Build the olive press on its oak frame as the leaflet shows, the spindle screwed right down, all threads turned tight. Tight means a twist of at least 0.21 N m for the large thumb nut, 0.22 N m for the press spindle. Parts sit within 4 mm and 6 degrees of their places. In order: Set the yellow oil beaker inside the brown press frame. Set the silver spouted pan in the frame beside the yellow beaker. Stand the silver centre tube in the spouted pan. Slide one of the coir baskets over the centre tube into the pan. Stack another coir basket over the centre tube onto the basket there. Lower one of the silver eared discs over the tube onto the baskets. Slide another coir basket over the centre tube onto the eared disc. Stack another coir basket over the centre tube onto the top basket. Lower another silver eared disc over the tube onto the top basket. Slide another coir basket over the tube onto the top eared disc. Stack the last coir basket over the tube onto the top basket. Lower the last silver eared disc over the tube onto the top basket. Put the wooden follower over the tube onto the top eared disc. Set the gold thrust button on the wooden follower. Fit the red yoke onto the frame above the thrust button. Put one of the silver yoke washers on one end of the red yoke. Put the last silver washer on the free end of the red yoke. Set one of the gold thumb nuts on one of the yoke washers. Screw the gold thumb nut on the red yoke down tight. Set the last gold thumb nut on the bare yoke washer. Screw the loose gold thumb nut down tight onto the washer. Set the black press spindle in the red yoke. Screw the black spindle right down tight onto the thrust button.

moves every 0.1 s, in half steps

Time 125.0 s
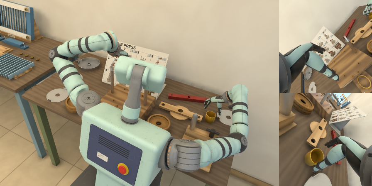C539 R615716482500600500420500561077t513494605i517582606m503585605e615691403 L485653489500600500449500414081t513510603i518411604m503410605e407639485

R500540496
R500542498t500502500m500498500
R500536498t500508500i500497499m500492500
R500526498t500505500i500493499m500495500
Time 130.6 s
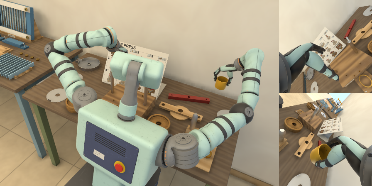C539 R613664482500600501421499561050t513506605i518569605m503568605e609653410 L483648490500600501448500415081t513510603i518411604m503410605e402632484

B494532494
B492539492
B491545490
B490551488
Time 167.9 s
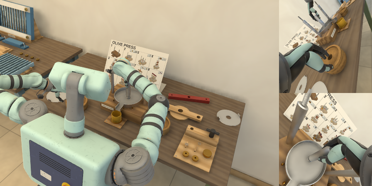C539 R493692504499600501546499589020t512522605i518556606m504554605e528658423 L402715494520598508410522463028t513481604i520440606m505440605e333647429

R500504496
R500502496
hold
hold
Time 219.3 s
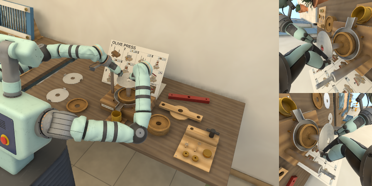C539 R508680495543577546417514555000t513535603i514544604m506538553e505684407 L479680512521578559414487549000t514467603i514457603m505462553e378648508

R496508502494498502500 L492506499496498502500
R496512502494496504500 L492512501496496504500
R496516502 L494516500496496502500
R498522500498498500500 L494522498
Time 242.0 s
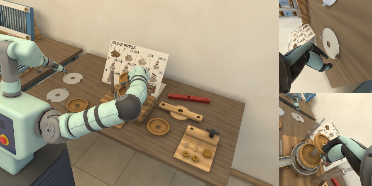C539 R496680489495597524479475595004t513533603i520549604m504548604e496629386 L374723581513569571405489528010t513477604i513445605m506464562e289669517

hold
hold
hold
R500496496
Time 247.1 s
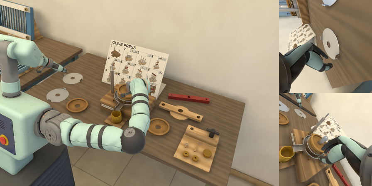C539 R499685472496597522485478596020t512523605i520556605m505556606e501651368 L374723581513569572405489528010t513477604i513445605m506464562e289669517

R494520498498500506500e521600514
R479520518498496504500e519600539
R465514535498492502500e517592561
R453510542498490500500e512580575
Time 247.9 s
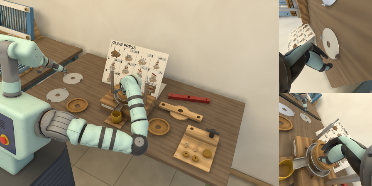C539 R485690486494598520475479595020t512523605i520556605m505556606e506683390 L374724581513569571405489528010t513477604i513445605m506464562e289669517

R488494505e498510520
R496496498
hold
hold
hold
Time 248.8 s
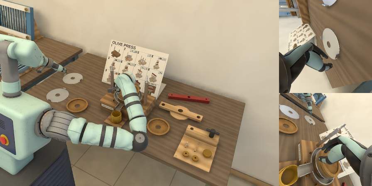C539 R475692487495599515469484594020t512523605i520556605m505556606e506682396 L374723581513569572405489528010t513477604i513445605m506464562e289669517

R403506544486488495500e493498605
R404504550488494495500e483500616
R405506546488496495500e475496610
R424518532490496497500
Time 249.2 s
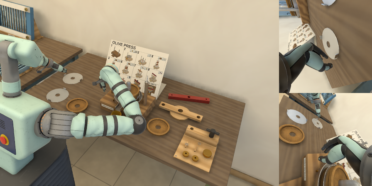C539 R455694497498600504463496593020t512523605i520556605m505556606e503681419 L374724581513569571405489528010t513477604i513445605m506464562e289669517

R447530520492496497500
R473526508
R492510501
R500504496
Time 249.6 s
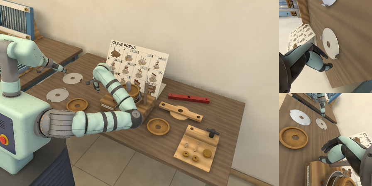C539 R448700500500600500462500592020t512523605i520556605m505556606e500683426 L374724581513569571405489528010t513477604i513445605m506464562e289669517

R502500498500500500500
hold
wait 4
R502498498
hold
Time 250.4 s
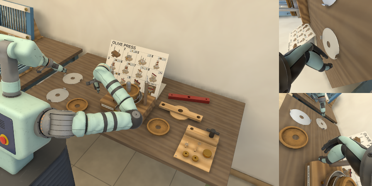C539 R448700500500600500462500592020t512523605i520556605m505556606e500683425 L374723581513569571405489528010t513477604i513445605m506464562e289669517

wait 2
Rt501496501i500505501m500497498
Rt500486502i498516502m499487488
Rt500475501i497526501m499480472
Rt500472498i495526498m500485463
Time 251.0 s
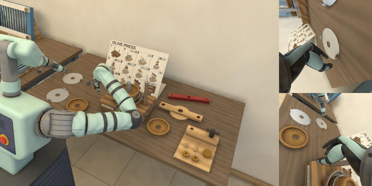C539 R448700501500600500462500592034t512510607i519572608m504542592e500683425 L374723581513569571405489528010t513477604i513445605m506464562e289669517

Rt501479496i495518496m501494473
Ri496508497m501499487
Rm501500496
Rm500501496
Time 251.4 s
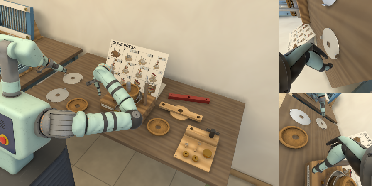C539 R448700501500600500462500592059t513490603i513588604m505536565e500683425 L374723581513569571405489528010t513477604i513445605m506464562e289669517

Rm500501497
hold
hold
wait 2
R491484509502494494500t499512502i499489502
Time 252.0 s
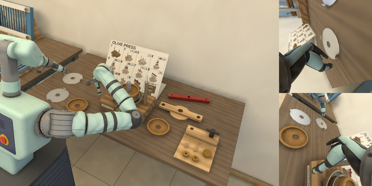C539 R448700501500600500461500592060t513490603i513588604m505537562e500683425 L374723581513569571405489528010t513477604i513445605m506464562e289669517

R480472524505488486500t499518502i499484502
R464482549507482481500t500517501i500485501
R449502568508480479500t500512500i500489500
R444516577510478477500t500510500i500490500
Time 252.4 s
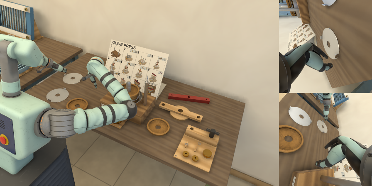C539 R440698513514599505449503586032t513509604i513570606m505537562e494680439 L374724581513569571405489528010t513477604i513445605m506464562e289669517

R442522577512478477500t500511500i500489500e434524574
R442524575514478477500t500510500i500488500e429526566
R444524573516478477500t500509500i500494500
R444520573516478479500t500503500i500494500
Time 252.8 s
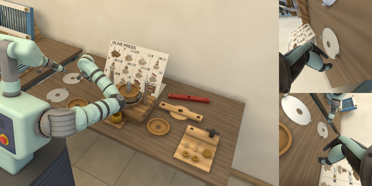C539 R428704531530594518436505577015t513520605i513559606m505536562e479684454 L374724581513569571405489528010t513477604i513445605m506464562e289669517

R444518571516478479500t500503500
R446520571518478478500t500502499i500494499
R446520573518476480500t501511498i502488497m500500498
R448524575519476482500t500502500i500500499m500501500
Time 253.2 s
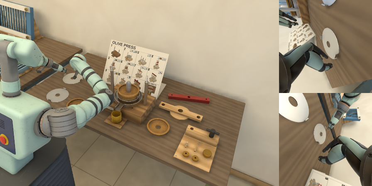C539 R417708548539585534425508566005t513526604i514550604m505537561e465685463 L374724581513569571405489528010t513477604i513445605m506464562e289669517

R450528574521478482500i500504501m500500501
R452536572523478482500m500500501
R457544566521478482500
R470546547519480486500t500499500
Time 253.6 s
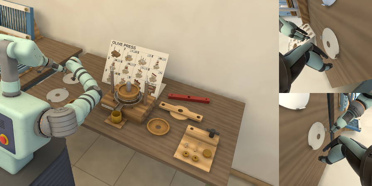C539 R407717565543574552417511554010t513524604i513556606m505537563e449685469 L374724581513569571405489528010t513477604i513445605m506464562e289669517

R482542528517484491500
R493530511512490495500
R498514500
R500504496502498500500
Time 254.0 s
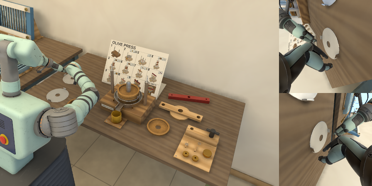C539 R405723568542569559414511549010t513523604i513556606m505537562e445687469 L374723581513569571405489528010t513477604i513445605m506464562e289669517

R502500496
hold
hold
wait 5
R502514494 L503514494
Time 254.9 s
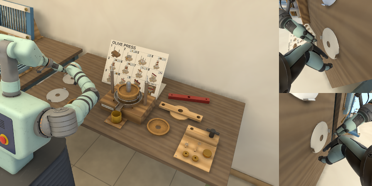C539 R405723568542569559414511549010t513523604i513556606m505537562e445688469 L374724581513569571405489528010t513477604i513445605m506464562e289669517

R503532494502498500500t500503500i500496500 L505530492t500498500i500503500
R504536496t500504499i500495499 L505534494t500497500i500503499
R502528498500498500500t501512497i501487496m500500498 L504528496t501489498i501511497m500500499
R500516496t500501500i500497499m499500500 L502516496t500499500i500501500m499500500
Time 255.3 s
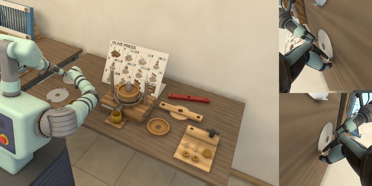C539 R406731568542568560413511548003t513528603i513549604m505537562e444691468 L375731581513569571405489528004t513473604i513449604m506464562e291673518

Rt500507498i501492497m500500499 Lt501492498i501508498m500500499
Rt501513495i502487494m500500497 Lt502485494i503515494m500500498
Ri502487495 Lt502482493i503517492m500500497
Rt502515493i503483492 Lt501485493i503516492
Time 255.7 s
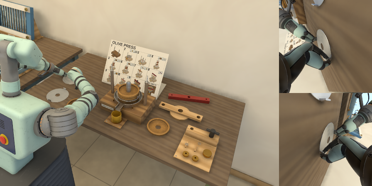C539 R405732567541568560413511548000t513534602i514545603m505537559e444691468 L375732581513569572405489528000t515466602i516455603m505464560e291673518

Rt502516492i504482491m500500497 Lt501484493i502517491m500500497
Rt502518492i504481490 Lt500483492i501518491
Rm500500497 Lt502483492m500500497
Lt502482492i504519491
Rm500500498
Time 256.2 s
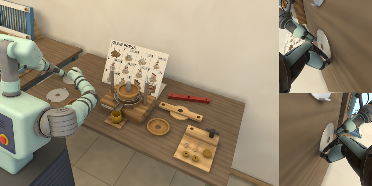C539 R405732568541568560413511548000t513534602i514544603m505537556e444691468 L375732581513569571405489528000t513465602i514456603m505464556e291673518

R502492496 L500492496i504519490m500500498
R502468496m500500498 L500468496
R503440494 L502440496
R507416489500502500500 L507416489m500499498
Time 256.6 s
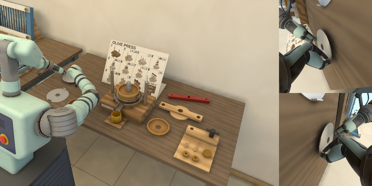C539 R405726567541568560413511548000t513534602i514544603m505537554e446689468 L375726581513569571405489528000t513465602i514455604m505464554e290670517

R513398483 L513398485
R520392476 L520390478
R528394472 L528392472
R535400465e550458496 L535398463
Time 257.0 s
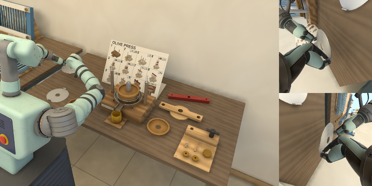C539 R409704563542568560413511548000t513534602i514544603m505537553e454681469 L379704577513569572405489528000t513465602i514455604m505462553e289661517

R543404458 L541402457
R548410452 L548408452
R554414447500498500500 L554414447e531468513
R560422445 L558420443500498500500e540470517
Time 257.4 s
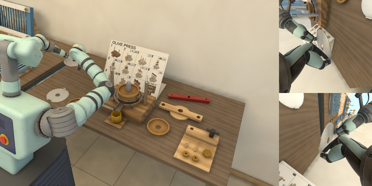C539 R419685554541568560413511548000t513534602i514544603m505537553e467673465 L388685567513569572405489528000t513465602i514456604m505462553e293653519

R563426441 L563428441e550474520
R567434438 L567436438e558476521
R571440438 L571440436e564476521
R575446436 L575446436e570472518
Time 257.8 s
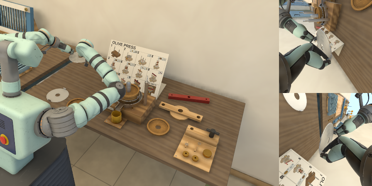C539 R434671541541568561413511548000t513534602i514544603m505537553e481667456 L403671554512569572404489527000t513466603i514456604m505462553e304647522

R579450435 L579450435e578472516
R581458435 L581458435
R583464435 L583464437502502498500
R585472435498502500500 L585472437
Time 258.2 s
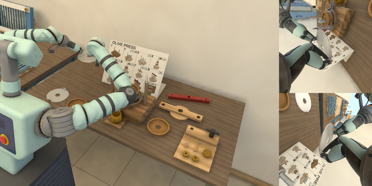C539 R451662527541568561413510548000t513534602i514543603m505537553e494663442 L420662540513568572404489527000t513466603i514456603m505462553e322641525

R587476437498504500500 L587476441500504500500
R587482437500504500500 L590482442
R589486438500504500500 L590486442500504500500t503481490
R589490440498506500500e528506425 L590490444502506498500
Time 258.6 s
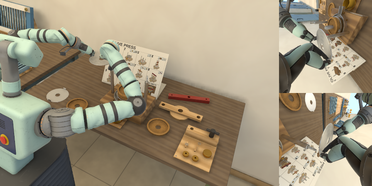C539 R470658513543568560414510550000t513534603i514543603m505537553e503662424 L440659527514569571405489530000t513466603i514456603m505463553e343636522

R590492442498506500500 L592492446502506498500
R592496446 L592494450
R594498448500504500500 L592496452500504500500
R594504452500506500500 L593506458500506498500
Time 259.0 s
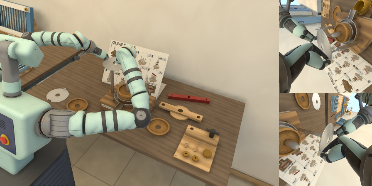C539 R491658501545568558416511553000t513533603i514543603m505537553e507663406 L462658516516569571406488533000t514466603i514457603m505463553e364635514

R589516461500506500500 L590518467502506498500
R566550475 L566550478
R541580487500504498500 L539580491e535546487
R518582497 L516582501500502498500e516544501
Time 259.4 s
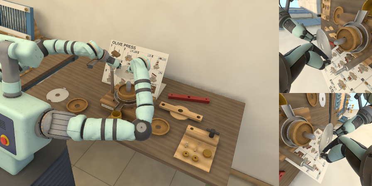C539 R507669495546568557417510555000t513534603i514543603m505537553e508668395 L477669511518568571407489535000t514466602i514456603m505463553e378642507

R504568498 L502568502
R500540496 L496540498
R498516496 L496516498
R498502498498500500500
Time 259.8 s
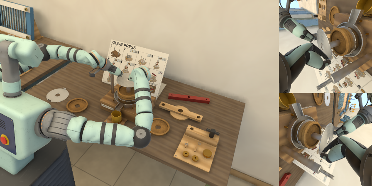C539 R507679494547568557418511556000t513534603i514543603m505537553e507673392 L479680511519568570407489536000t514466602i514456603m505463553e378648508

R498500498 L496500500
hold
hold
hold
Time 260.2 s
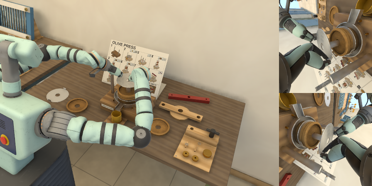C539 R508680494547569556417511555000t513534603i514543603m505537553e507673392 L479680511519569570407489536000t514466602i514456603m505463553e378648508

R496504502 L492504503
R494512504498500500500 L490514505498500500500
R494518502 L492520505
R496522500 L494522502
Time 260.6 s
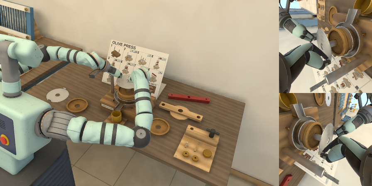C539 R507683495546569555417511555000t513534603i514544603m505537553e507675393 L478683512519569570407489536000t514466602i514456603m505463553e378650509

R498528498e496528504 L496528498
R498532498 L496532498500498500500
R498538498 L496538498
R498540498 L496542498
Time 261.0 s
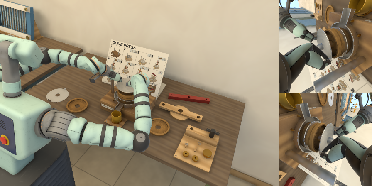C539 R507691495546569555417511555000t513534603i514544603m505537553e506680392 L478691512519569570407489535000t514466602i514456603m505463553e378654509

R498534498 L496534500
R496522498 L496522500
R496510498 L496510498
L496502498
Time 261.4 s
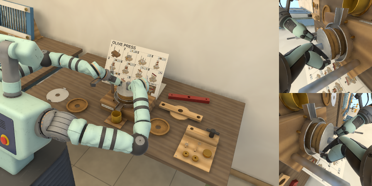C539 R507697495546569556417511555000t513534603i514543603m505537553e505684391 L478697512519569570407489535000t513466602i514456603m505463553e378658510

hold
L498500500
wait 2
L498498500
hold
R498496500
hold
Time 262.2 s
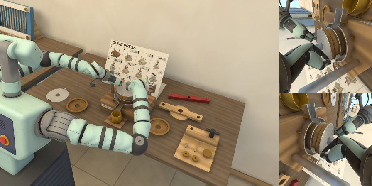C539 R507697495546569555417511555000t513534603i514543603m505537553e506684391 L478697512519569570407489535000t513466602i514456603m505463553e378658510

R498498498t501511495i502489495 Lt502488495i502511495
Rt500502499i500498499 Lt500498499i500502499
Rt500499500i500501500 Lt500501500i500499500
Rt500499500i500501500 Lt500501500i500499500
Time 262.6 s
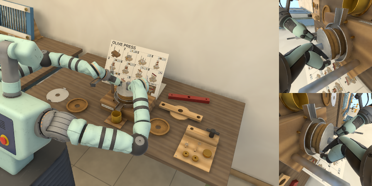C539 R507697495546569555417511555000t513532603i514545604m505537553e506684391 L478697512519569570407489535000t513468603i514455604m505463553e378658510

Rt500498500i500501500 Lt500502500i500498500
Ri500501500
R498486500 L496490498i500498500
R498464498498502504500 L496468496498500500500
R497446484495506508500 L485454487494496500500
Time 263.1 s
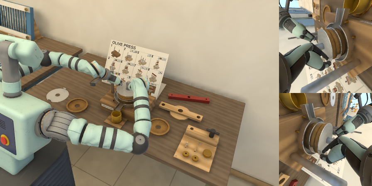C539 R507694495546570555418510556000t513531603i514547604m505537553e506682391 L478694512518570569407489535000t513469603i514453603m505463553e378656510

R494442456491514517500t500498500i499501500m500500502 L461468463484488503500t500502501i499498501m500501502
R496450428490520523500t500497501i499504501m500500503 L439488443476482504500t500503501i499496501m500500504
R505470409488522527500t500496501i499505501 L429506438474480504500t500504501i499496501m500502505
R516488404488522527500t500497501i499504501m500500506e483470417 L423520440474478504500t500503501i499497501m500500506
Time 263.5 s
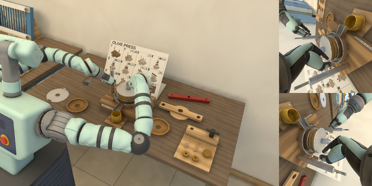C539 R507685481540580544425502566003t513528603i513550604m505537556e506669379 L466692501509580560404492526003t513472603i513449604m505463556e373652513

R535500413490522527500t500498501e483500435 L418526449474478504500i500498501m500500504
R554506425492524529500i500502501m500500504 L413524461474480502500m500499504
R569512442492524529500t500499501 L404520482472478500500m500500502
R577516458492524527500m500500502 L400504502470478500500m500500502
